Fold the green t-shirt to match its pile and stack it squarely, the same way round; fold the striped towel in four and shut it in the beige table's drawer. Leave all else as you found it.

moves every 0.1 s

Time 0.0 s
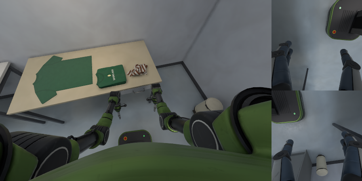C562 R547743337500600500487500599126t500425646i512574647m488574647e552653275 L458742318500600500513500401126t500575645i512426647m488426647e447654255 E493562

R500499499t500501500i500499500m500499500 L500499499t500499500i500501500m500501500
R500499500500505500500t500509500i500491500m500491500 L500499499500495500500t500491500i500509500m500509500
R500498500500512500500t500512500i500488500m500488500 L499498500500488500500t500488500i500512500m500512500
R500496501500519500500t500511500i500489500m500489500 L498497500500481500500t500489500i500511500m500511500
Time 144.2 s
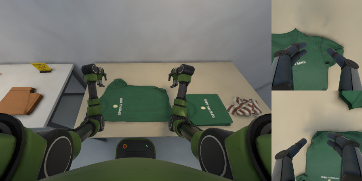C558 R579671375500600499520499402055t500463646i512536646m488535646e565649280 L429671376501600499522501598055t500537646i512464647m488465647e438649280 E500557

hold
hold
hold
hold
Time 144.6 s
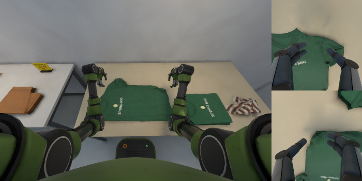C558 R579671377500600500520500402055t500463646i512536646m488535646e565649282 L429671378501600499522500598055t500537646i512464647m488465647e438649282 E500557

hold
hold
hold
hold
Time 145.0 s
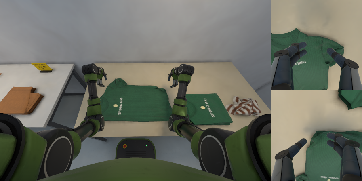C558 R579671377500600500520500402055t500463646i512536646m488535646e565649282 L429671377501600500522500598055t500537646i512464647m488465647e438649282 E500557

hold
hold
R495506496500501500500t500503500i500498500m500498500 L511506503500503500500t500497500i500503500m500503500
R490513492500502500500t500511500i500489500m500489500 L521513507500506500500t500489500i500511500m500511500
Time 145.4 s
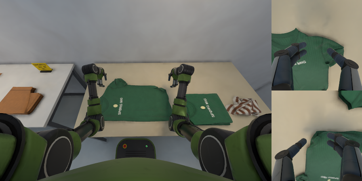C558 R579671376500600500520500402054t500464646i512535646m488535646e565649281 L429672378501600499522500597055t500537646i512465647m488465647e439649282 E500557

R486520489500503500500t500512500i500488500m500488500 L530520511500508500500t500488500i500512500m500512500
R485522489500503500500t500512500i500488500m500488500 L533521512501508500500t500488500i500512500m500513500
R485522489500503500500t500502500i500499500m500499500 L533522513501508500500t500496499i500503499m500503499
R485522489501503500500t500509497i500494498m500494498 L533521512501509500500t500487496i500510497m500510497
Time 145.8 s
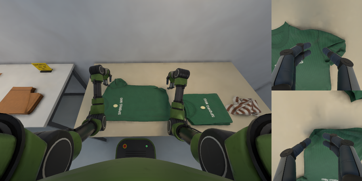C558 R574678373500600499517499401030t500476646i512524647m488523647e562651276 L440679382500600499531500595029t500524646i512477647m488478647e442648283 E500557

R485522488501504500500t500504500i500497500m500497500 L533521513501509500500t500497500i500503500m500502500
R485522489501504500500t500504500i500496500m500496500 L533521512501509500500t500488497i500509498m500510498
R485522489500504500500t500501501i500497501m500497501 L533521512501508500500t500501501i500500501m500500501
R485521489500503500500t500505498i500497499m500497499 L532521511500508500500t500495498i500504499m500504499
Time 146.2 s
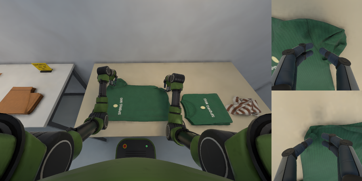C558 R569686370500600500512500401022t500480645i512520646m488520646e560654270 L451686386500600500541500591014t500515643i512483645m488485645e445647285 E500557

R490519492t500516494i500488496m500488496 L523519508500506500500t500504502i500499501m500498501
R494517495t500502500i500498500m500498500 L512517504i500499501m500498501
R498516498t500506498i500494499m500494499 L504516501t500504502
R499515499t500491503i500504502m500505502 L501515499
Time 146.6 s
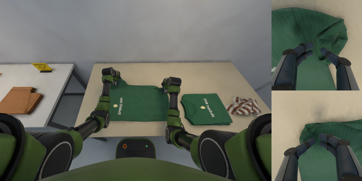C558 R566692368500600500511500401009t500488643i512514645m488514645e559655266 L456692389500600500546501589018t500518645i512482646m488483646e446646287 E500557

R500515499 L500515499
R500514499t500493503 L500513499
R500510499m500502501 L499510499
hold
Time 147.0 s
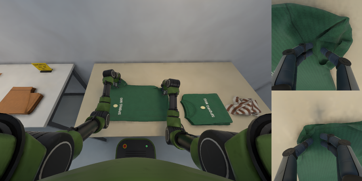C558 R566697368500600500511500401018t500482645i512517646m488518646e559655266 L456697389500600499546500589019t500519645i512482646m488482646e446646287 E500557

hold
Rt500499500
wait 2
R500500499
R500501499 L500500499
R500502499 L500501499
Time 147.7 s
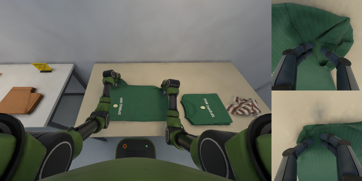C558 R566698368500600500511500401019t500481645i512517646m488518647e559655265 L456698389500600500546500589019t500519645i512482646m488482646e446647287 E500557

R500503499 L500502499
R500503499t500496500i500503500m500502500 L501503500t500503500i500497500m500497500
R500502500 L501503501
R499502501t500493501i500505501m500504500 L502502502t500506500i500495500m500495500
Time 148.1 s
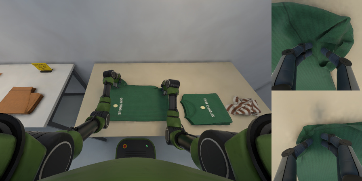C558 R567698369500600500511500401021t500481644i512519646m488519647e559655266 L457698389500600500546500589022t500520645i512480646m488481646e447646287 E500557

R499502503t500492501 L502502502t500507500m500495500
R499502503t500490501i500504500m500505500 L502501503t500510501i500493501m500493501
R500501503t500490501i500503500 L502501503t500509501i500493501m500493501
R500501503t500489501i500505500m500505500 L502502503t500511501i500490501m500491501
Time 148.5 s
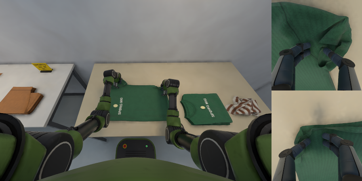C558 R566698370500600500511500401032t500474645i512523647m488524647e559655267 L457698391500600500546500589035t500527645i512475647m488475647e447646288 E500557

Rm500503500 L502502502i500491500m500491500
R500502503t500490501i500505500m500504500 L501502502t500510500i500490500m500490500
R499502503 L501502502t500508500i500491500m500491500
R499501503t500491501i500504500m500505500 L501501502t500510500i500489500m500490500
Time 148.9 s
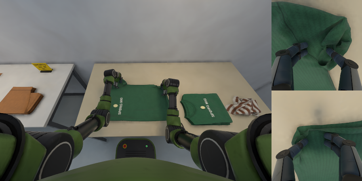C558 R566698371500600501511500401043t500467645i512528647m488527647e559654268 L458698392500600500546500589051t500536645i512468646m488467646e447645290 E500557

R499501503 L501501502m500492500
R500501503t500492501i500504500m500505500 L501501502t500508500i500490500m500491500
R500502503 L502502502t500503500i500496500m500496500
R500502503t500493501i500505500m500504500 L502502502t500504500i500497500m500497500
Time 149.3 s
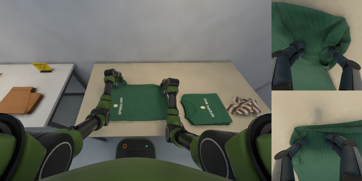C558 R566698372500600501511501401053t500462646i512531647m488532647e559654269 L458698393500600500546500589063t500540645i512460646m488460646e447645291 E500557

L502501503t500500501i500500501m500500501
R499502503t500493500i500505500m500504500 L502500503
R499502503t500495500 L502498503t500501501
R499501503t500494500i500505500m500505500 L502499503t500505500i500497500m500497500
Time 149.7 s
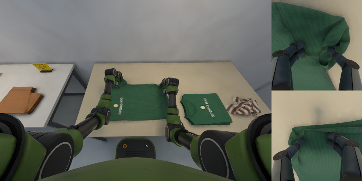C558 R566698373500600501511501401061t500458646i512536647m488535646e559654270 L459698394500600500546500589061t500539646i512460647m488461647e447644292 E500557

R500501502 L501500503t500506500i500496500m500496500
R500502502t500494500i500505500m500505500 L501501503t500509500i500493500m500493500
R500502503 L501501502t500508500i500493500m500493500
R499501503t500494500i500504500m500505500 L502501502t500510500i500491500m500491500
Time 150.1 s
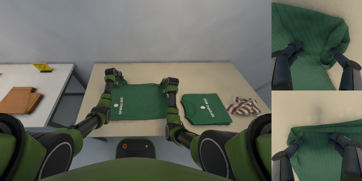C558 R566698374500600501511501401068t500454645i512540647m488540646e559654270 L459698395500600500546500589074t500546645i512454647m488455647e448643293 E500557

R499501503i500503500 L502501503t500509499i500492499m500492499
R499501503t500494500i500505500m500505500 L502501503t500511499i500492499m500491499
R500501503 L502502503i500493499m500493499
R500502503t500494499i500505500m500505500 L502502502t500510499i500492499m500492499
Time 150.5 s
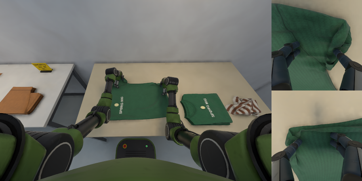C558 R566698375500600501511501401077t500450645i512544647m488544646e559653271 L460698396500600500546500589092t500555645i512446646m488446646e448642294 E500557

L502501502t500508500i500495500m500494500
R499501502t500494499i500505500m500505500 L502501502t500509500i500494500m500492500
R499501503i500505500m500504500 L502501503m500494500
R499501503t500494500i500507500m500506500 L502501503t500507500i500495501m500493500
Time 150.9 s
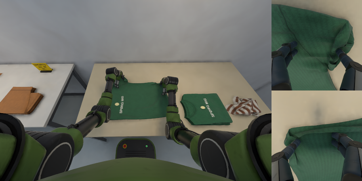C558 R566698376500600500511500401085t500446645i512548647m488549647e559653272 L461698397500600500546500589106t500563645i512440646m488439646e448642295 E500557

R500502503i500507500m500506500 L502501503m500496500
R500502503t500495501i500509500m500508500 L502501503t500506499i500494500m500495499
R499501503 L502502503t500504500m500499500
Rt500494500i500509499m500508499 L502502503t500505499i500494499
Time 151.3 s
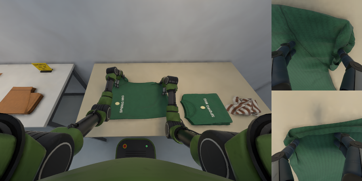C558 R566698377500600501511501401096t500442646i512556647m488555647e559653274 L461698398500600500546500589115t500567645i512435646m488435646e448641296 E500557

R499502502t500495500i500507499 L502501502t500504500m500501501
R500502503t500494500i500507499m500505500 L502501502t500506499i500494499m500499500
R500501503i500501500m500500501 L502501502t500505500m500498501
R499502503t500495499i500500501m500500501 L502502503t500506499i500494499m500494500
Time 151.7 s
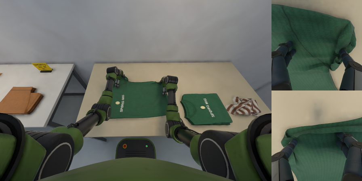C558 R566698378500600501511501401106t500437646i512561646m488560647e559652274 L462698399500600500546500589123t500572645i512430646m488434647e449640297 E500557

R499502503 L502501503t500504500i500496500m500494500
R499501503t500495499i500501500m500503500 L502502503t500505500i500498501m500492500
R500501503t500496500 L501501502i500501501m500493499
R500501503t500494500i500504500m500506500 L501502502t500505499i500500501m500492499
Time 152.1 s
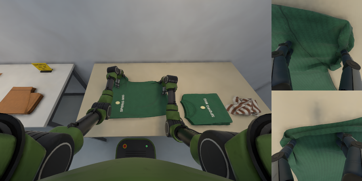C558 R565698379500600500511500401110t500434645i512561647m488561647e559652275 L462698401500600500546500589126t500577645i512427646m488426647e449639298 E500557

R499501503t500496500i500504500 L502502502m500494499
Ri500504500m500505499 L502501502m500496499
Rt500499500i500500501m500501499 L501501501t500501500
Rt500507502i500494501m500495501 Lt500499501m500501500
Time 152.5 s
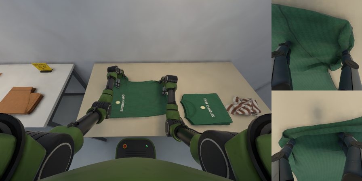C558 R565698379500600501511501401116t500431645i512565647m488566646e559652276 L463699401500600500546500589126t500580644i512425646m488421646e449638299 E500557

R500501500t500515503i500488502m500489502 Lt500497501m500503501
Rt500521503i500484502m500485503 Lm500504501
Rt500517502i500488501 Lt500496501
Rt500509500i500494500m500494500 Lm500503501
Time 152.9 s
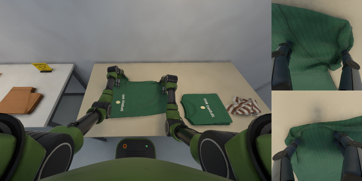C558 R565698380500600501511501401088t500447648i512551648m488553649e559652276 L463699401500600500546500589126t500578645i512426646m488424646e449638299 E500557

Rt500502499m500498499 Lt500496501i500501501
Rt500500499i500500499 L500502499t500496501m500503501
Rt500500499m500500499
Ri500500499 Lt500497501
R500503499 Lt500497501
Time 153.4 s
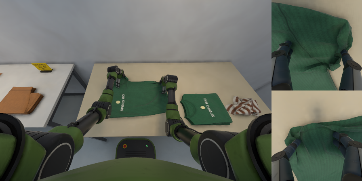C558 R565698380500600501511501401088t500446646i512551647m488553647e559652276 L463698401500600500546500589126t500575645i512425647m488426647e449638299 E500557

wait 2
R500501499 L499501499i500502500
R500495499 L499495499m500502500
R500488499t500499500 L499487499
R500481500 L500481499t500498501
R500477500t500496500i500506500m500504500 L500476499t500500501i500499500m500499500
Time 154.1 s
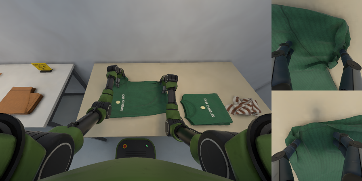C558 R565695379500600500511500401089t500446646i512551647m488553647e559651276 L463696401500600500546500589126t500573646i512427647m488428647e449638298 E500557

R499475499t500489500i500513500m500512500 L500476498t500502500m500498500
R500477499t500503500i500496500m500497500 L499476498t500497500i500504500m500504500
R502481500t500511499i500490499m500491499 L493481494500498500500t500489499i500512500m500512500
R504486502t500510499i500490499m500491499 L486485490500496500500
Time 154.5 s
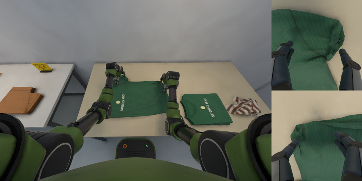C558 R565688380500600500511500401090t500445646i512552647m488553647e559651278 L462688401500600500545500589121t500570646i512432647m488432647e449639299 E500557

R506489502500499500500t500511499i500490499m500490499 L481489486500495500500t500490499i500510499m500511499
R507490503t500512500i500488500m500489500 L479490485500494500500t500489500i500511500m500511500
R507490503500498500500t500512500i500489500m500488500 L478490485500494500500t500488500i500511500m500512500
R507490503t500504500i500497500m500497500 L478490485500494500500t500488500i500512500m500512500
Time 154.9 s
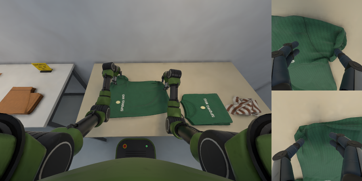C558 R568685381500600500512500401063t500459645i512539646m488541647e560650279 L456685396500600500539500592092t500556646i512446647m488446647e447642294 E500557

R507491502t500514498i500489499m500489499 L479491485500495500500t500488500i500511500m500512500
R507491502499499500500t500502500i500498500m500498500 L479491485500495500500t500488500i500511500m500512500
R507491502t500513498i500490499m500489499 L478491484499494500500t500488500i500512500m500511500
R507490503500498500500t500496501i500502500m500501500 L478490485500494500500i500506500m500506500
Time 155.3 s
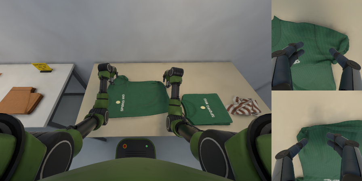C558 R570682382500600499513499401049t500467645i512533646m488535646e561649282 L449682392500600500534500594065t500541646i512459647m488460647e444644290 E500557

R507491503500498500500 L478490485500494500500t500498500i500502500
R507490503 L479490485500494500500t500494499i500505499m500505499
R507490502500499500500 L479490485499494501500t500484497i500513498m500513498
R507490502500499500500 L479490484499494501500t500495500i500503500m500503500
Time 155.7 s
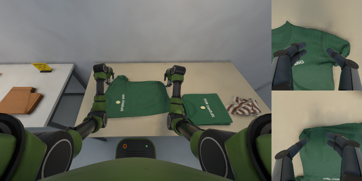C558 R572679383500600499515499401054t500464645i512535646m488535646e562648284 L442679387500600500527500596049t500533645i512466646m488467646e442647286 E500557

R507491502 L479490485500494500500t500504501i500498501m500497501
R507491503500498500500 L479490485500495500500i500495501
R507491503 L478491485500495500500
R507491503 L479491486500495500500
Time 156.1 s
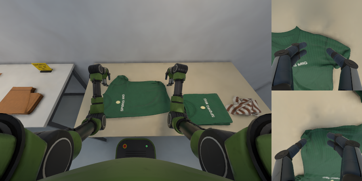C558 R575676384500600499517499401055t500463645i512535646m488536646e564647286 L435676382500600500521500598054t500536646i512465647m488465647e441648283 E500557

R505493501 L485493489500496500500
R503496500
hold
hold
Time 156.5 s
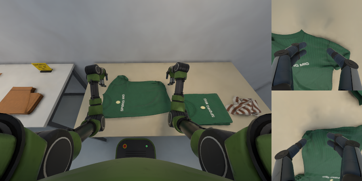C558 R576675385500600499517499401055t500463645i512535646m488536646e564646287 L431674379500600500517500598055t500536646i512465647m488464647e440649282 E500557

hold
R492506499500499500500 L502506498
R484514499 L504514497500499500500
R477520498 L506521495
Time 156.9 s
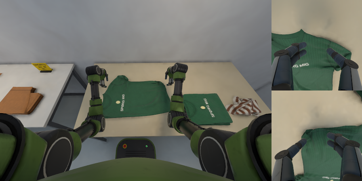C558 R573677385500600499518499402055t500463645i512535646m488536646e563646286 L432677379500600500517500599055t500536646i512465647m488464647e440649281 E500557

R475522498500499500500 L506522495
R475521499 L506523495500499500500
R476522499501498500500 L507523495
R475522499 L507523495500498500500
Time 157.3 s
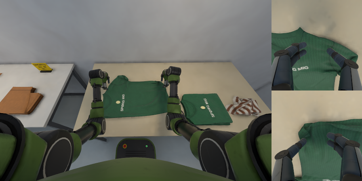C558 R565685385500600499519499402055t500463645i512535646m488536646e560648284 L434685378500600500516500599055t500536646i512465647m488464647e441651278 E500557

R475522499 L507522495
R475521499500499500500 L506522495
R477521498500498500500 L506522495500499501500
R483519498 L504519496
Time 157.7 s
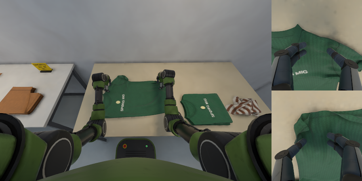C558 R557692385500600499521499402055t500463645i512535646m488536646e558649282 L436692377500600499514501599055t500536646i512465647m488464647e442652275 E500557

R491517499 L503516497
R497514499 L501514498
R500512499 L500513499
R500508499 L500509499
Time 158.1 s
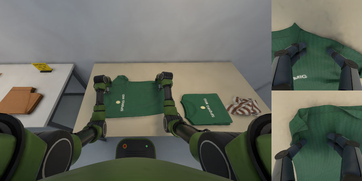C558 R555697384500600499521499402055t500463645i512535646m488536646e557649282 L436697376499600499514501599055t500536646i512465647m488464647e442652274 E500557

R500504499
hold
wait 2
R500500499
R500501499 L500501499
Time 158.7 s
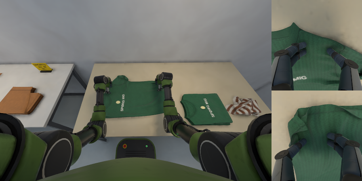C558 R555698385500600499521499402055t500463645i512535646m488536646e557649281 L436698376499600499514501599055t500536646i512465647m488464647e442652273 E500557

R500502499
R500503499 L500501499
R500503499 L500501499
R500504499 L500502499
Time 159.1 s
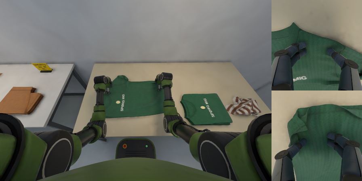C558 R555698385500600500521500402055t500464645i512535646m488536646e557649282 L436698376499600500514501599055t500537646i512465647m488464647e442652274 E500557

Rt500504499i500498500m500497500 Lt500496499i500503499m500503499
R501503498t500512498i500491499m500491499 Lt500489498i500508499m500508499
R501503497t500522494i500483497m500483497 L500502498t500480495i500515497m500516497
R501502497t500531489i500475494m500475494 L500501497t500471490i500523494m500524494
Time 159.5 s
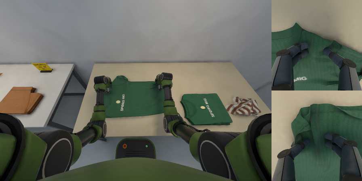C558 R556699385500600499521499402029t500479642i512525644m488525644e557649282 L436699376499600499514501599031t500523643i512475645m488474645e442652274 E500557

R501501497t500526490i500477494m500477494 L500501497t500473490i500523494m500523494
R500500497t500513496i500486497m500486497 L500500497t500485496i500514497m500515497
R500500496t500502501i500495500m500495500 L500500497t500497501i500505500m500505500
R500500496t500492506i500504503m500504503 L499500496t500507505i500496503m500496503
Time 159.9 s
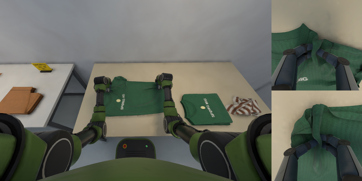C558 R556699383500600499521499402000t500494637i512511642m488511642e557650280 L436699375499600499514501599001t500507638i512488642m488488643e443653272 E500557

R501501496t500485507i500509504m500510504 Lt500515507i500491504m500491504
R501502497t500483507i500511504m500512504 L500500497t500517507i500489504m500489504
R501503497t500490505i500509504m500509504 L500501497t500510504i500492503m500492503
R501504496t500493503i500507503m500507503 L500503496t500506502i500494502m500494502
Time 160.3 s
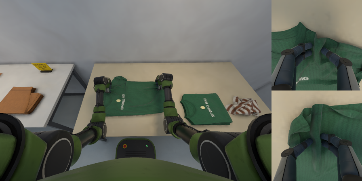C558 R556699384500600500521500402021t500480644i512519646m488519645e557650281 L436698375499600500514500599023t500520645i512480646m488480646e443653273 E500557

Rt500501500i500500501m500500501 Lt500498500i500501500m500501500
R501505496t500514495i500489497m500489497 L500503497t500488496i500509498m500509498
R501504496t500525489i500481493m500481493 L500503496t500478490i500517494m500517494
R500503496t500526486i500479491m500479491 L500502496t500473486i500522491m500522491
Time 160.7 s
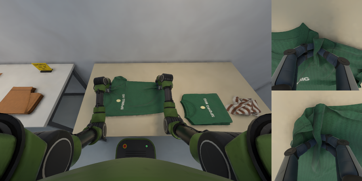C558 R556699383500600499521499402000t500494640i512509642m488509642e557650280 L436699374499600499514501599001t500507640i512490643m488490643e443653272 E500557

R500501496t500519490i500483493m500484493 Lt500479489i500518493m500518493
R500501496 L500500497t500483491
R500501496m500486495 L500501496m500515494
R501502497 Lt500482490i500516493m500516493
